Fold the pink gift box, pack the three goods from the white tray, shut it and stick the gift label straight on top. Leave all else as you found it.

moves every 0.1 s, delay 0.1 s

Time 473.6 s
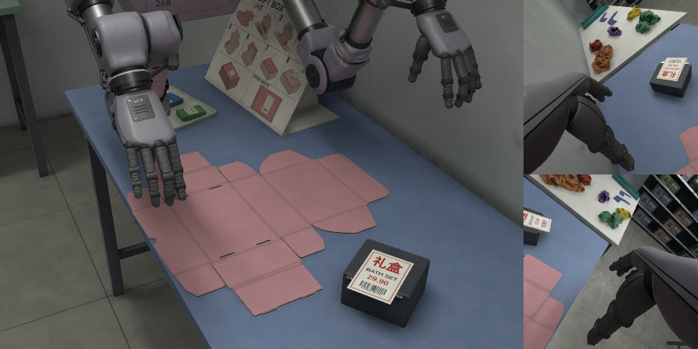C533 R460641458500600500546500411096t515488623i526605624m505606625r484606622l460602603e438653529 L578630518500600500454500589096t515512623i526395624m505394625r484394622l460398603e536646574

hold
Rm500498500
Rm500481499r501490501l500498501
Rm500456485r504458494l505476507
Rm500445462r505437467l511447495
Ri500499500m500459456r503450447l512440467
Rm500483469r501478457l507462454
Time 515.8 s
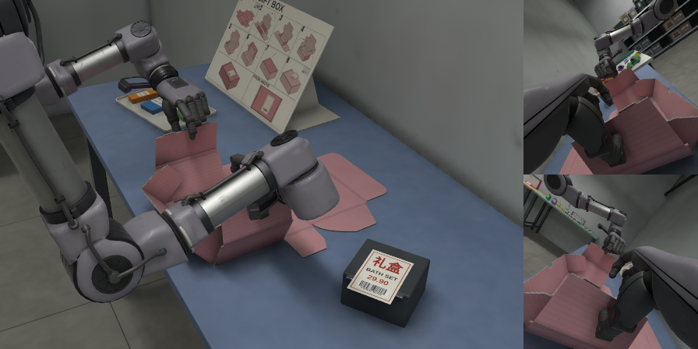C533 R494669486477587544461450577035t515512612i524581614m505544574r489540566l473538560e447641408 L460670540529587461448549570035t515488612i524420614m505456574r489460566l473462560e369640533

R519517471494500497500 L482514533506500504500
R518513473494500497500 L485500531505500504500
R519501478495500497500t500500499 L498491529504500503500
R521487485496500498500t500499500 L515488527504500503500
R529484500496501498500 L533490525504499503500
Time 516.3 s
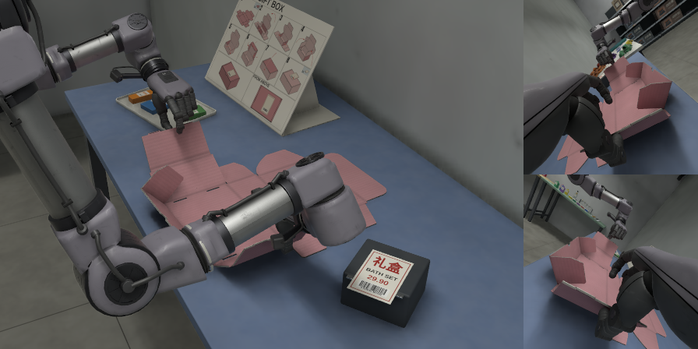C533 R504676471482592536459460582034t516513612i524581614m505544574r489540566l473538560e455638399 L452674558523592469445539574034t515487612i524420614m505456574r489460566l473462560e367636544

R536490516496502498500 L545494524504498503500
R537495527496502498500 L547500521505498503500
R538498529496501498500 L543506516506498504500
R533504528495501498500 L534521504507499505500
R526512526494502497500 L524537493508499506500
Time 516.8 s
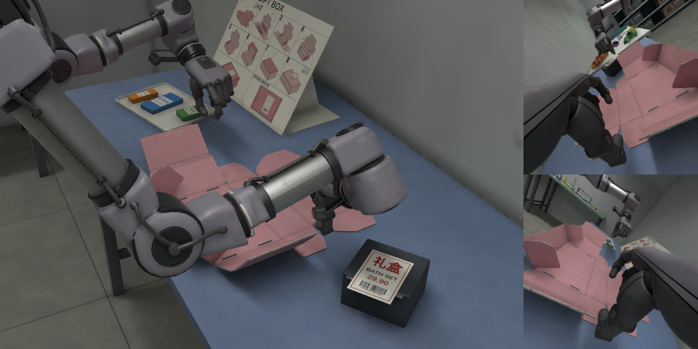C533 R523671478486595529460467585035t516512612i524581614m505544574r489540566l473538560e469632414 L473673570518596477440529575034t515487612i524420614m505456574r489460566l473462560e394628548

R511525522493502496500 L515547485509498506500
R498538519492501496500 L511549482509498506500
R492544518491501495500 L507534487506499504500
R491544517491501495500 L503514495503500502500
R493530512494501496500 L500502501t500501500
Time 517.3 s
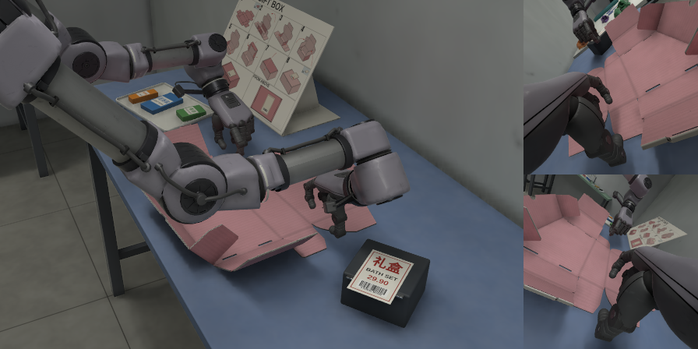C533 R528687490492598517460481590035t516512612i524581614m505544574r489540566l473538560e473625432 L482694565508599489437513576034t515487612i524420614m505456574r489460566l473462560e409624540

R497512505
R501501499499500499500
hold
R500500501
R499510502 L500510501
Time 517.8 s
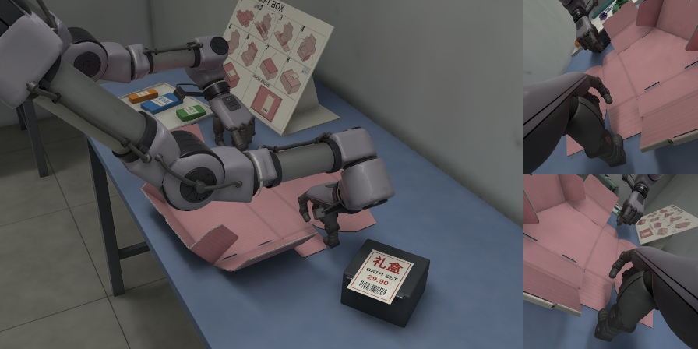C533 R527694493495599511460488591035t516512612i524581614m505544574r489540566l473538560e472624437 L482695565507599490437512577035t515488612i524420614m505456574r489460566l473462560e409624540

R499521502500501500500 L501521501
R499522502 L502523501
R499517502 L502517500
R498510503 L501509497e518476509
R497504505 L502503494e505495499
